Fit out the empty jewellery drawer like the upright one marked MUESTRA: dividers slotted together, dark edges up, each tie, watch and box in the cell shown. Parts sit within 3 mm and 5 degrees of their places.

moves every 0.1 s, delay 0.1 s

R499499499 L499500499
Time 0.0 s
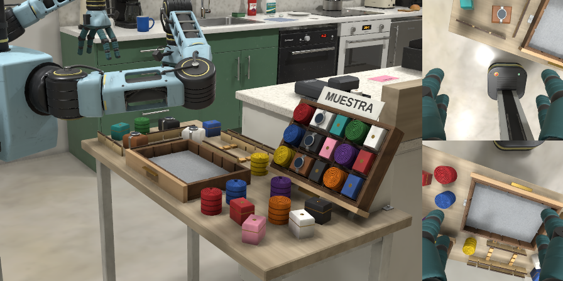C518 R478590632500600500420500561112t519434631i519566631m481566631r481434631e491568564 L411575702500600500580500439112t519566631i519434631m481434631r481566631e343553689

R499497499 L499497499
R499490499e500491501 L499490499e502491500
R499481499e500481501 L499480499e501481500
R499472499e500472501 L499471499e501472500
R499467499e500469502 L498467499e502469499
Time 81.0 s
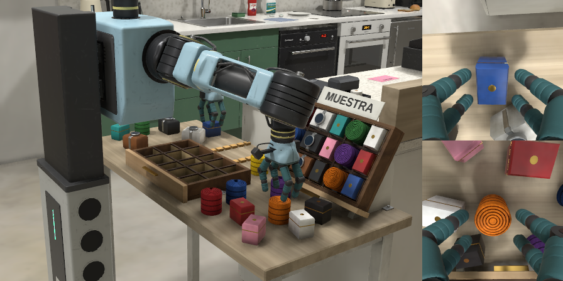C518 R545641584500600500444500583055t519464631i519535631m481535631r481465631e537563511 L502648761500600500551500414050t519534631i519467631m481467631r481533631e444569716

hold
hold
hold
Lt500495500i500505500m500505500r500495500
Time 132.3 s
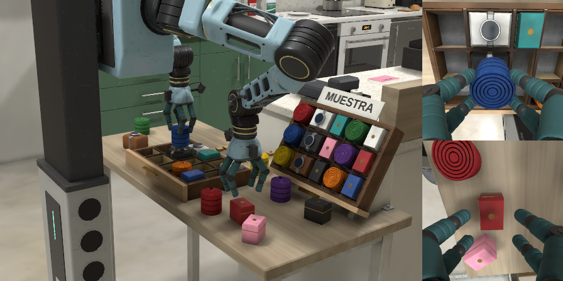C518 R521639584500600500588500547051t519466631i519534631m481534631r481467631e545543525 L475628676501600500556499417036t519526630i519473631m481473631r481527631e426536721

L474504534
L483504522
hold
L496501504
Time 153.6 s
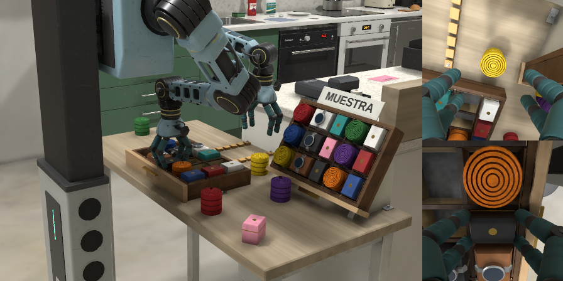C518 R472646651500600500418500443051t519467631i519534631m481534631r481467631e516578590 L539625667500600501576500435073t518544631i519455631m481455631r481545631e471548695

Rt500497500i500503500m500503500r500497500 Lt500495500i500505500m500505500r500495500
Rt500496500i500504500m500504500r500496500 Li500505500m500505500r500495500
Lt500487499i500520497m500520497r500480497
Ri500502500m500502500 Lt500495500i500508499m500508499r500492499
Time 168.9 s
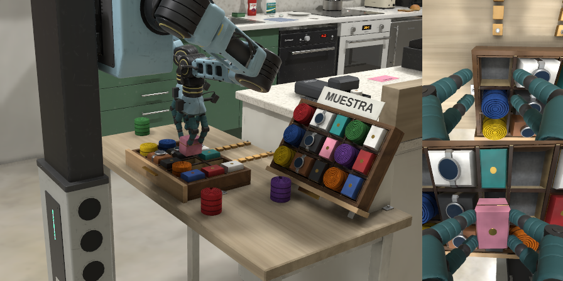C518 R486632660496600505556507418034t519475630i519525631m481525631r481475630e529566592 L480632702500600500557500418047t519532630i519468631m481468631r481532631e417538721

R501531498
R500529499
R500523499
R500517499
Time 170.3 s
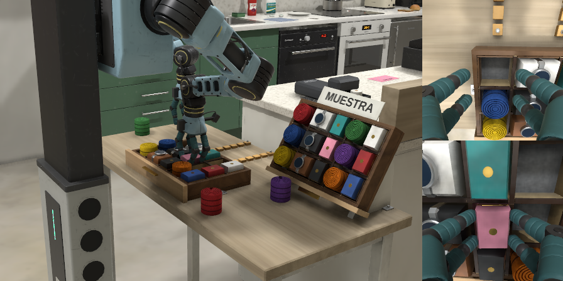C518 R486646660495600505556507418037t519474630i519527631m481527631r481474631e525570592 L480632702500600500557500418053t519535630i519465631m481465631r481535631e417538721

hold
R500495499
R500487499
R502481497500503500500
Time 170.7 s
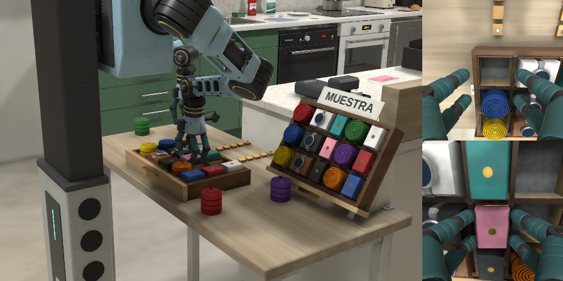C518 R486646660495600505556507417041t519472630i519529631m481529631r481472631e525570592 L481632702500600500557500418054t519535630i519465631m481464631r481535631e417538721

R507480493500509500500r500499500
R515483489499518499500t500499500i500501500m500501500
R523488484499527499500
R529493480499534499500r500499500
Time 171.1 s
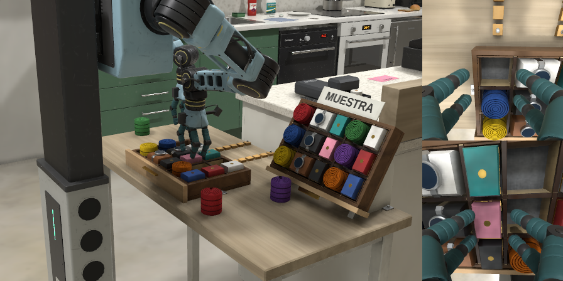C518 R488640658496600506549507413041t519472630i519529631m481529631r481471631e528569590 L480632702500600500557499418054t519535630i519465631m481464631r481535631e417538721

R532497478499538500500t500499501i500501500m500501500
R533499477499540500500t500499501 L500498495
R533500477499540500500 L502497487
R533500477498541500500 L505496473
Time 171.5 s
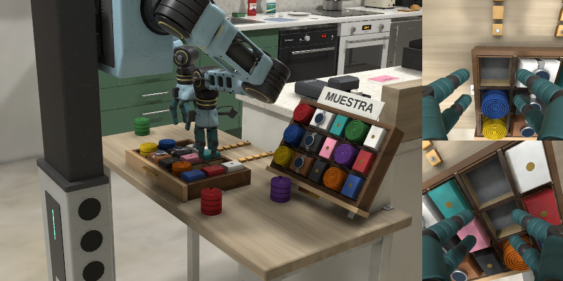C518 R498638652499600506511506401044t519470631i519530631m481530631r481470631e533570581 L481632702500600500557499418054t519535630i519465631m481464631r481535631e417538721

R534500477498541500500 L509496457
R534500477498541500500 L512497443500501500500
R534500477499540500500 L513498433
R534500477499540500500 L514498428
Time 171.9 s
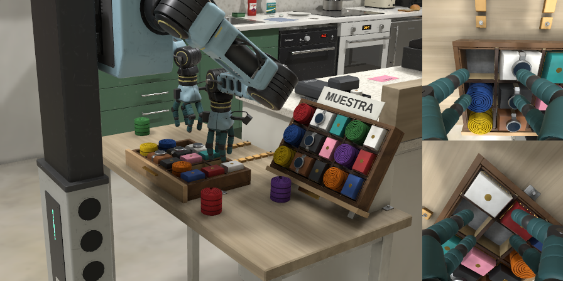C518 R509638645501600504465504406044t519470631i519530631m481530631r481470631e536571571 L483631691500600500557500418054t519535630i519465631m481464631r481535631e422540721

R534500477499540500500 L515499426e552517486
R534500477499540500500 L515499425
R534500477499540500500 L515499425
R534499477499541500500 L514499425
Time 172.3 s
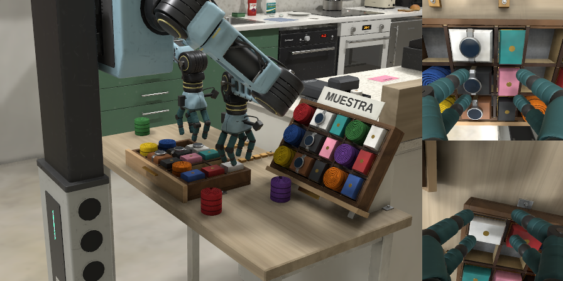C518 R521638637502600503427503432044t519470631i519530631m481530631r481470631e538571562 L488631667500600500556500417054t519535630i519465631m481464631r481535631e438546717

R534499477499541501500 L514499426
R534499477499541501500 L514499426500501500500
R533500477499540501500 L515499426
R533500478499540500500 L514499426
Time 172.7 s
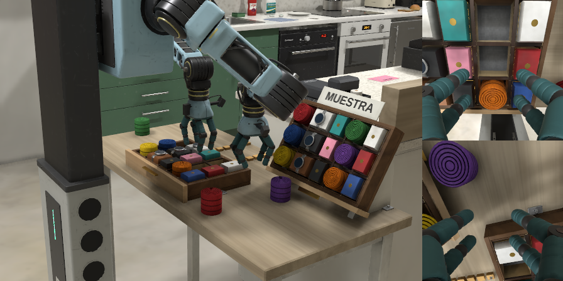C518 R530638631502600501406502466044t519470631i519530631m481530631r481470631e538571554 L492631646500600500556500417054t519535630i519465631m481464631r481535631e456553706

R533500478499540500500 L514500426
R531501479500538501500 L514501427
R528502481500534501500 L514504427
R523504485500527500500 L512510434
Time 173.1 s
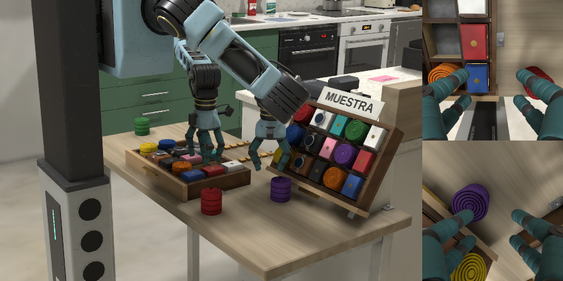C518 R542638623501600500401501511044t519470631i519530631m481530631r481470631e538571547 L497631622499600501555501417054t519535630i519465631m481464631r481535631e470560688

R516506490500520500500 L510518444
R509506493500513500500 L507523460
R504504497 L504523476
L501518489
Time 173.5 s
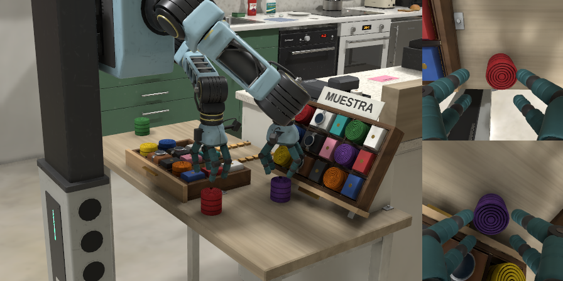C518 R549640618499600500409499542044t519470631i519530631m481530631r481470631e537571544 L501636599499600501556501417054t519535630i519465631m481464631r481535631e475564669

L500511497
hold
hold
hold
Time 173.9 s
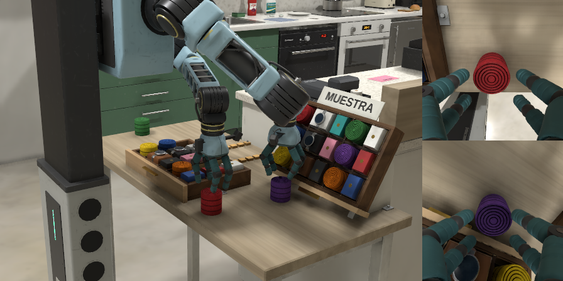C518 R550641618499600500410499544044t519470631i519530631m481530631r481470631e537571544 L502641597499600500555501417054t519535630i519465631m481464631r481535631e475566665

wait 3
R498499501
R498498502 L498499501
hold
R498499501
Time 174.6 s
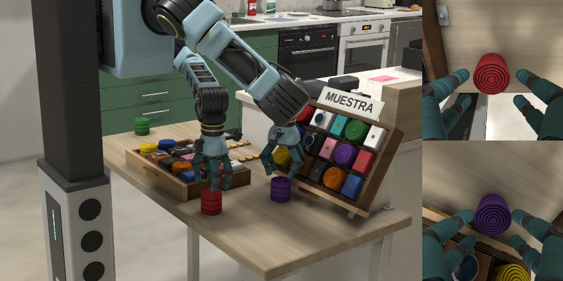C518 R550641618499600500410500544044t519470631i519530631m481530631r481470631e537571544 L502641597500600500555500417054t519535630i519465631m481464631r481535631e475566665

hold
hold
L499508501
L499515501
L498521501
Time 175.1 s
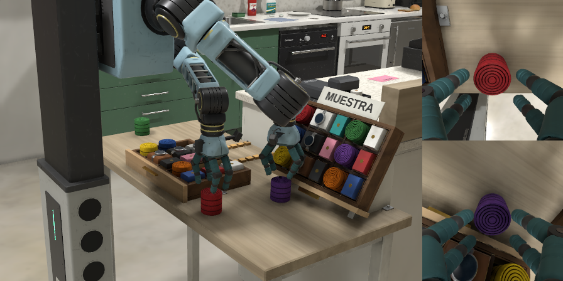C518 R550641618499600500410500544044t519470631i519530631m481530631r481470631e537571544 L502642597500600500555500417054t519535630i519465631m481464631r481535631e475566665

L498520501
L498515500
hold
hold
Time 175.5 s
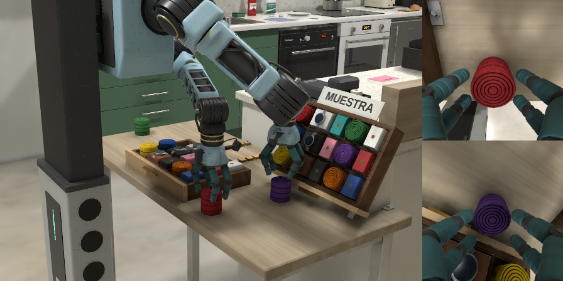C518 R550641618499600500410500544044t519470631i519530631m481530631r481470631e537571544 L501648597500600500555501417054t519535630i519465631m481464631r481535631e474568664

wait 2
Rt500494500i500506500m500506500r500494500 Lt500495500i500505500m500505500r500495500
hold
Ri500505500 Lm500505500
Lt500496500i500505500m500505500r500495500
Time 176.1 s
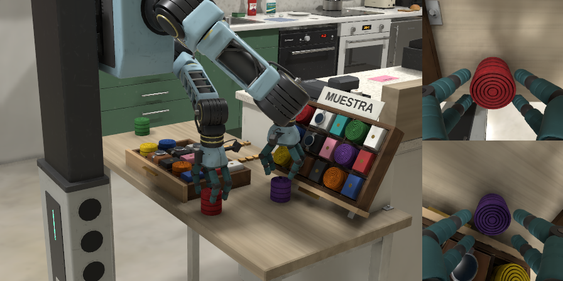C518 R550641618499600500410500544051t519466631i519533631m481533631r481467631e537571544 L502648597500600500555500417048t519532630i519468631m481467631r481533631e474569664

Lt500496500m500505500r500495500
Lt500496500i500504500
Lt500490498i500516496m500516496r500484496
Lt500480494i500532488m500532488r500469488
Lt500472489i500542479m500542479r500458479
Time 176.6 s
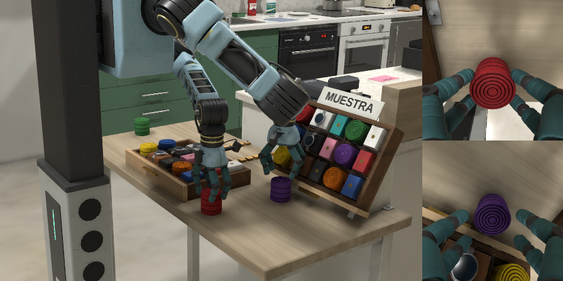C518 R550641618499600500410500544055t519464631i519535631m481535631r481465631e537571544 L502648597500600500555500417040t519528631i519472631m481472631r481528631e474569664

Lt499475490i500538482m500538482r500462482
L499494501t499478492i500534485m500534485r500466485
R499499500500500499500 L499485501t499481494i500531487m500531487r500469487
L498471505t499482495i500529489m500529489r500471489
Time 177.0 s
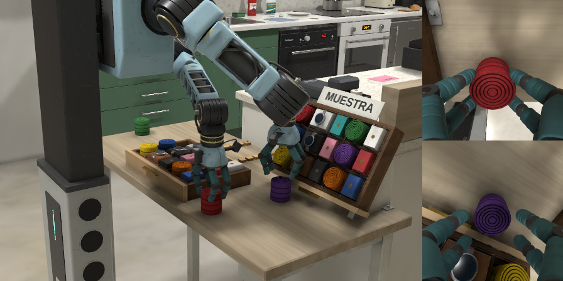C518 R550641618499600500410500544055t519464631i519535631m481535631r481465631e537571544 L502648597500600500555500417036t519526630i519474630m481474631r481526630e474569664

L496457512t499483495i500528489m500528489r500472489
L493452526t499484495i500527490m500527490r500473490
L489455543500500500500r500474490
L486467559m500526490
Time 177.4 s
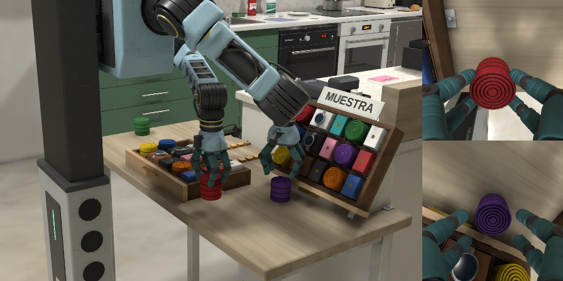C518 R550641618500600500410500544055t519464631i519535631m481535631r481465631e537571544 L501637600500600500555500417037t519526630i519473630m481474631r481526630e475564670

L483480570
L482490575
L481496577
L481499577
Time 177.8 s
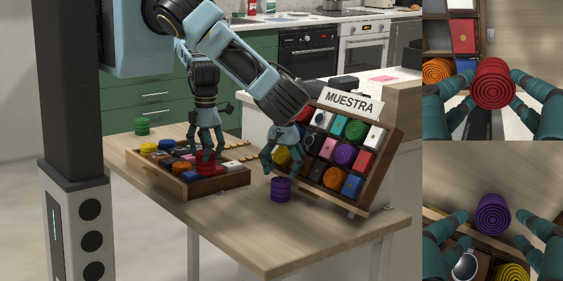C518 R550641618500600500410500544055t519464631i519535631m481535631r481465631e537571544 L497628621501600499555499417037t519527630i519473630m481474631r481527630e469558691

L481500577
L481500578
L480500578
L481499578
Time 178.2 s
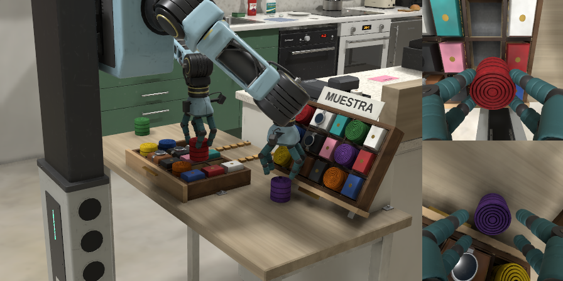C518 R550641618500600500410500544055t519464631i519535631m481535631r481465631e537571544 L491628646501600499555499417037t519527630i519473630m481474631r481527630e453551709

L481499577500499500500
L482499576
L481500576
L482501572
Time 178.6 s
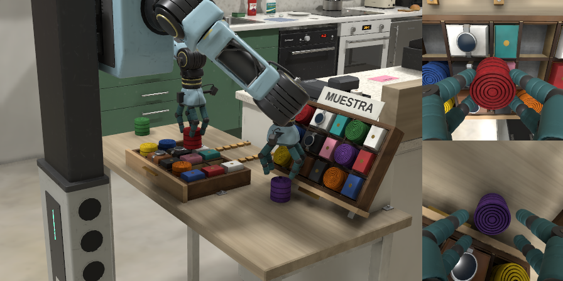C518 R550641618500600500410500544055t519464631i519535631m481535631r481465631e537571544 L486628671501600499556499417037t519527630i519473630m481474631r481527630e433544719

L484501565
L487502553
L491503539
L494503524e492496500
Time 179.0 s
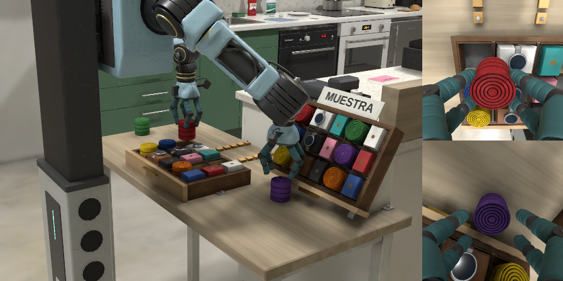C518 R549641618500600500410500544055t519464631i519535631m481535631r481465631e537571544 L481628691501600499556499417037t519527630i519473630m481474631r481527630e418539721

L497502512e498495501
Le501496501
hold
hold
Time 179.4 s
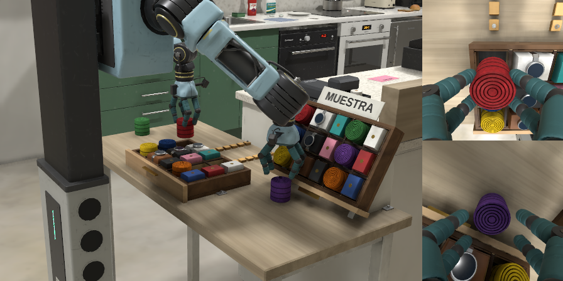C518 R550641618500600500410500544055t519464631i519535631m481535631r481465631e537571544 L480629700501600499556499417037t519527630i519473630m481474631r481527630e415538721

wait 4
R500500498 L500499498
hold
hold
hold
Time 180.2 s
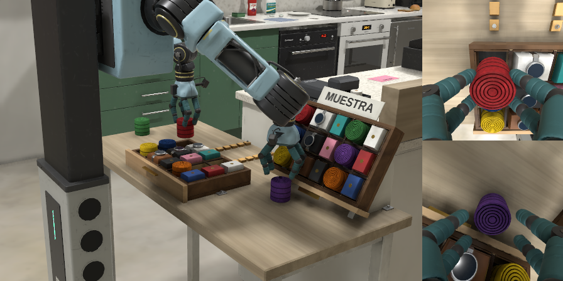C518 R550641618500600500410500544055t519464631i519535631m481535631r481465631e537571544 L480629700501600499556499417037t519527630i519473630m481474631r481527630e416538721

hold
R499507499 L499506498
R499515499 L498513498501500501500
R499521499 L498523498
R500521499 L499529498
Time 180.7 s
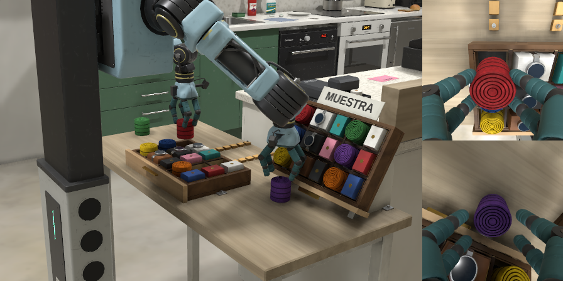C518 R550643618500600500410500544055t519464631i519535631m481535631r481465631e537572544 L479631699500600500556500417037t519527630i519473630m481474631r481527630e416538721

R500515499 L499531499
R499507499 L499529499
L499523499
L499517499
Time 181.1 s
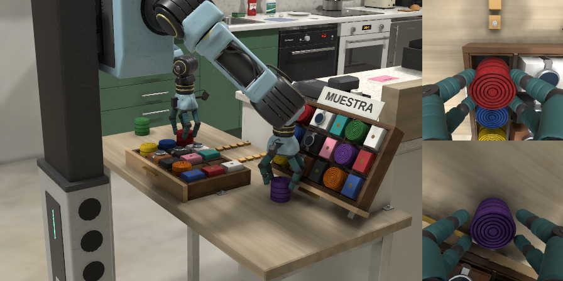C518 R550648618500600500410500544055t519464631i519535631m481535631r481465631e536573545 L479641699499600500556501417037t519527630i519473630m481474631r481527630e420542721

L500510499
hold
hold
hold
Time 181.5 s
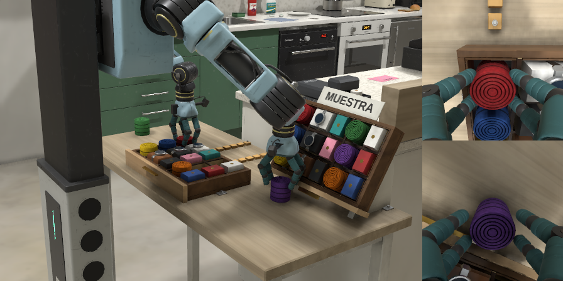C518 R550648618500600500410500544055t519464631i519535631m481535631r481465631e536573545 L479646699500600500556500417037t519527630i519473630m481474631r481527630e422545720

Rt500505500i500495500m500495500r500505500 Lt500488497i500521493m500521493r500479493
Lt500496499i500507498m500507498r500493498
Rt500505500i500495500m500495500 Lt500501500i500499500m500499500r500501500
Rt500505500i500495500m500495500r500505500 Lt500503500i500497500m500497500r500503500
Rt500505500i500495500m500495500r500505500 Lt500503500i500497500m500497500r500503500
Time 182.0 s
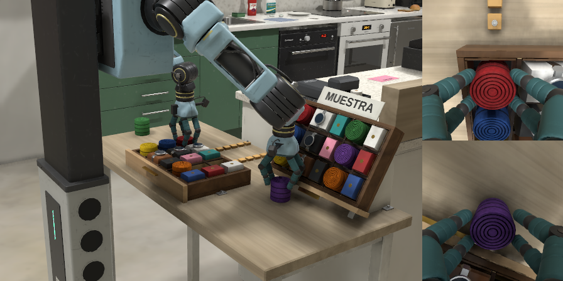C518 R550648618500600500410500544047t519469631i519531631m481531631r481469631e536573545 L479646699500600500556500417039t519528630i519472630m481472631r481528630e422545720

Rt500501500i500499500m500499500r500501500
Rt500508498i500488498m500487498r500512498
Rt500518494i500472490m500471490r500528490
R499498499t500527489i500460481m500460481r500540481 L499498499m500498500r500501500
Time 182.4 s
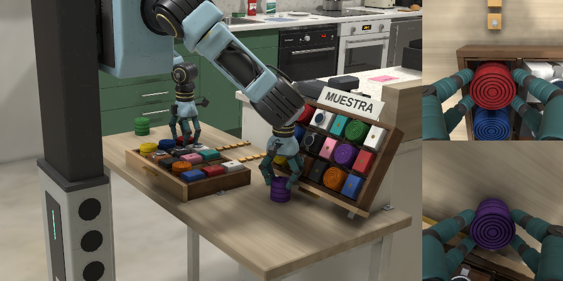C518 R550648618500600500410500544039t519473631i519528631m481528631r481472631e536573545 L479646699500600500556500417045t519530630i519469630m481470631r481530630e422545720

R499491499t500522492i500467486m500466485r500534486 L499491499t499501501i500499501
R498480500500499500500t499514496i500476492m500475491r500524492 L498484501r500501501
R494465503500496500500t499511497i500481494m500480494r500519494 L494481507t499501501r500501501
R485454507500492500500t499510498i500482495m500481494r500518495 L488484516i500499500
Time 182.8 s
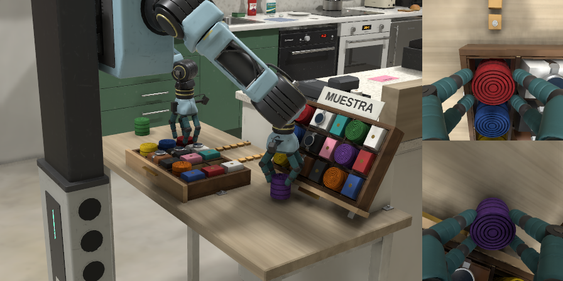C518 R549645618500600500410500543036t519474630i519526631m481527631r481473630e536573545 L479643699500600500556500417047t519531631i519468631m481468631r481531631e421544720

R470453514500484500500t499512497i500480494m500479493r500521494 L477488531t500501500
R456459522500477500500t499514496i500477492m500476492r500524492 L468493544
R443472529500470501500t500516495i500475491m500474491r500526491 L461496554
R436483533500466501500 L458498559
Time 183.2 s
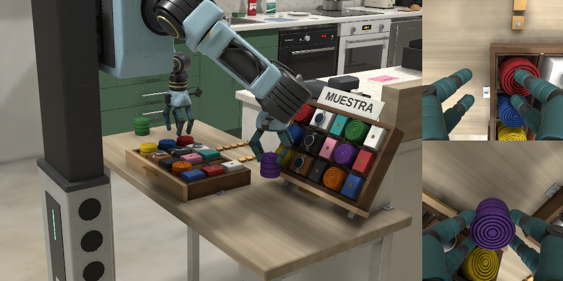C518 R540631623501600500404501526037t519474630i519526631m481527631r481473630e538570545 L472639710500600500556500417048t518532631i519468631m481468631r481532631e412540721

R432493534500464501500 L457499562
R432497534500464500500t499515496 L456499562
R432499534500464500500 L456499562
R434499533500465501500 L456499561
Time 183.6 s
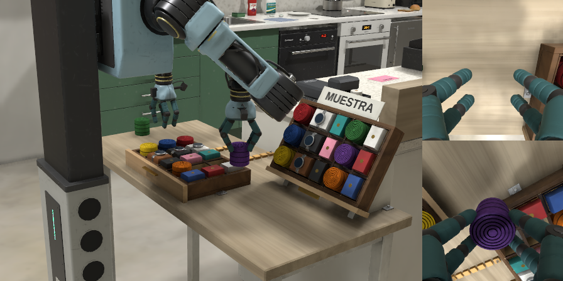C518 R518628635500600500401500487036t519474630i519526630m481527631r481473630e537573558 L459639730500600500556500417049t518533631i519468631m481468631r481532631e400537719

R440500530500467501500i500476492m500475491r500525492 L456499561
R448501525500472501500 L458500560501500499500
R460503519501478500500 L462501555
R472504513501485500500 L467502547
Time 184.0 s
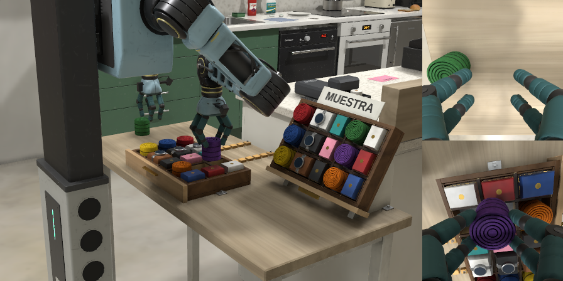C518 R499628645500600499412500453036t519474630i519526631m481527631r481473630e532575574 L445639751501600499556499417049t518533631i519468631m481468631r481532631e395535717

R484503506 L475504535e509502503
R493501502500496501500 L482505523
Rt499509498i500484495m500483495r500517495 L490504512
hold
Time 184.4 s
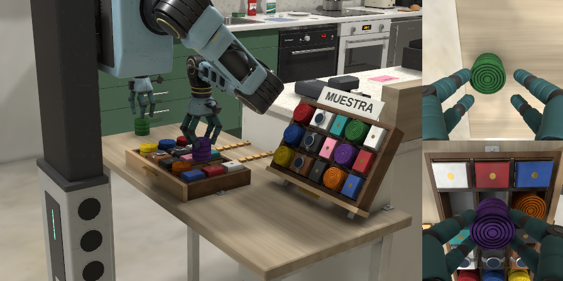C518 R494629648500600500417500444036t519474630i519526631m481527631r481473630e529575579 L437641762501600500556499417049t518533631i519468631m481468631r481532631e397536718

hold
Rm500482495
Rt500511498i500482495m500480494r500519495 L500499499
Rt500513497i500479493m500477492r500522493
R500503498501500500500i500480494m500478493r500521494 L501503499500500501500t500503500i500497500m500496501r500504500
R500509498t499510498i500483495m500482495r500518495 L501509499
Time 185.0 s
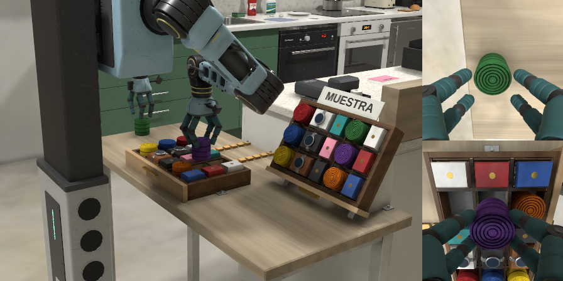C518 R494629648499600500417499444037t519474630i519526631m481527631r481473630e529575580 L436641763501600500556500417049t518533631i519468631m481468631r481532631e398536718

R500517498501501500500 L501516499
R500526498501501500500t499509498i500484495m500483495r500517495 L501519499
R500530498 L500516499
R500531498t500511497i500482494m500480494r500520494
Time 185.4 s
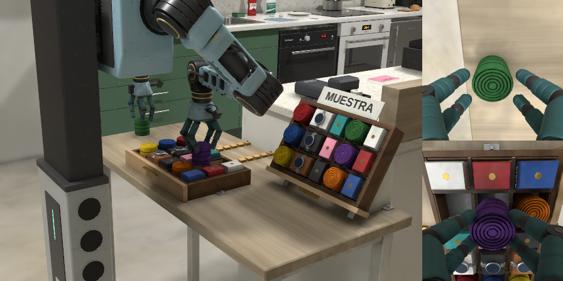C518 R494633648499600500417500444037t519473631i519526630m481527631r481473631e528576579 L436645763500600500556500417054t518535631i519465631m481465631r481535631e401539719

R500526498t500513496i500479493m500477492r500523493 L499503499
R500520498t500515496i500476492m500475491r500525491
R500513499
hold
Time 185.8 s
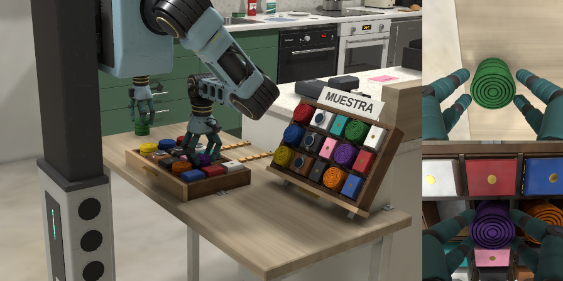C518 R494643648499600501417500444037t519474630i519526630m481527631r481473630e526578578 L436648764500600500556500417054t518535631i519465631m481465632r481536631e403540719

Rt499509498i501484495m501483495r501517495
R499500499
Rm501483495
Rr501518495
hold
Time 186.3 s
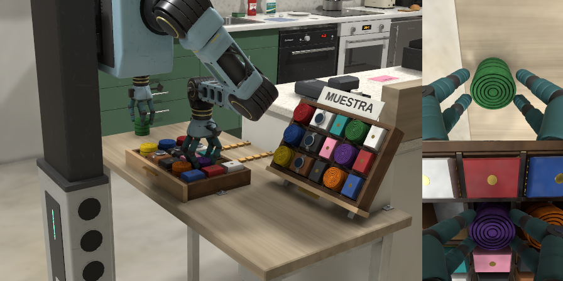C518 R494645648499600501417500444037t519473630i519526630m481527631r481473630e525579578 L436648764500600500556500417054t518535631i519465631m481465632r481536631e403540719

hold
L500498498
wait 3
Rt500507499i501487497m501486497r501514497 Lt500495500i500505500m500505500r500495500
Rt500502499i500496499m500495499r500505499
Rt500499500i500501500m500501500r500499500 Lt500495500i500505500r500495500
Rt500497500i500503500m500503500r500497500 Lt500495500i500505500m500505500r500495500
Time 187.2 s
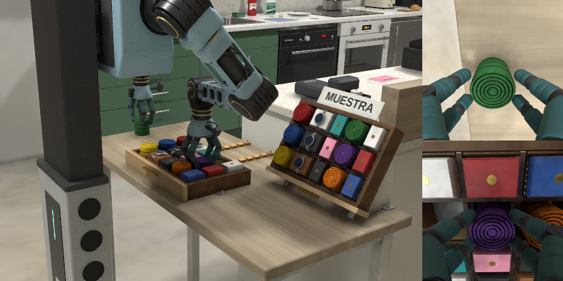C518 R494645648499600501417500444038t519473631i519527631m481527631r481472631e525579578 L436648763500600500556500417048t518532631i519468631m481467632r481533631e402540719

Rt500497500i500503500m500503500r500497500 Lt500495500i500505500m500505500r500495500
Lt500492498i500512497m500513497r500487497
Lt500482494i500529490m500529489r500471490
Ri500501500m500501500 Lt500473489i500541480m500542479r500459480
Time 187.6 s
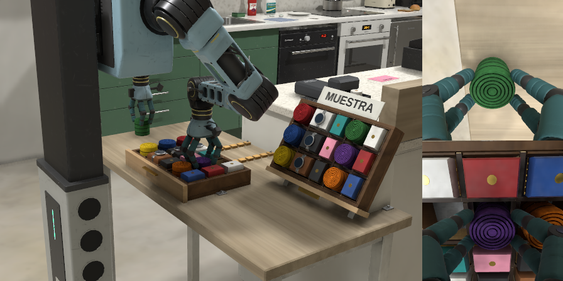C518 R494645648499600501417500444043t519470631i519530631m481530631r481469631e525579578 L436648763500600500556500417041t518528631i519471631m481471632r481530631e402540719

R500498499t500499500i500502500m500501500 L500497499t500476491i500537483m500538482r500463483
R500491498 L500489498t500479493i500533486m500534485r500467486
R500480498m500501500 L501479497t499482494i500531488m500532487r500470488
R502463496 L504463492t499483495i500529489m500530488r500472489
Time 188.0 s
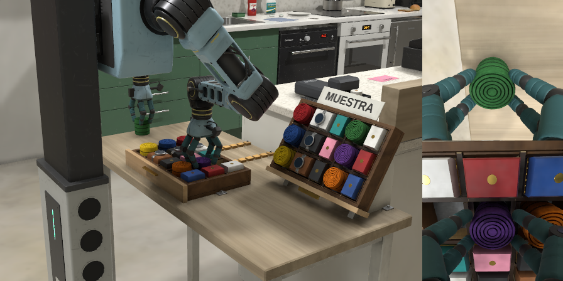C518 R494645648499600501417500444046t519469630i519531630m481531631r481469631e526579578 L436648763500600500556500417036t519526630i519473630m481473631r481527631e402540719

R506449492t499499501i500501501 L510452484i500528490m500529489r500473490
R514441482 L519451470t500484495i500527490m500528489
R523443470 L529459457m500527490r500474491
R533455457 L537472446
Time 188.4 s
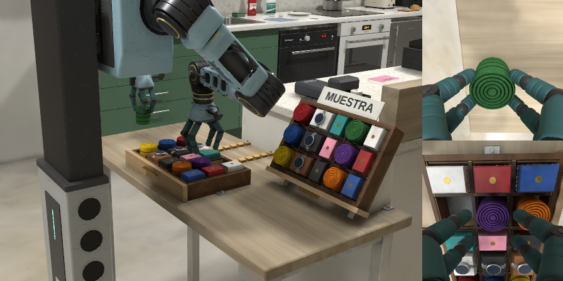C518 R495631646499600501417500444049t519468631i519532631m481532631r481469631e530575576 L439635759500600501556500417037t519526630i519473630m481473631r481527631e394534717

R541470448 L542484439t499485496i500526491
R546484442 L543492436
R548493439 L544497434
R548498438 L543498434
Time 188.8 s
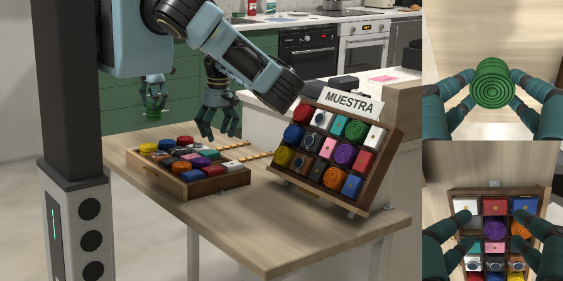C518 R507619631499600502417501444049t518468631i519533631m481532631r481469631e539570560 L452628741500600501556501417037t519526630i519473630m481473631r481527631e391532716

R548499438 L543499434499500500500e530505511
R548500438 L543499435e538504512
R548499438499500499500 L543499435m500526491r500475491e543507511
R548500438 L543499435e548510509
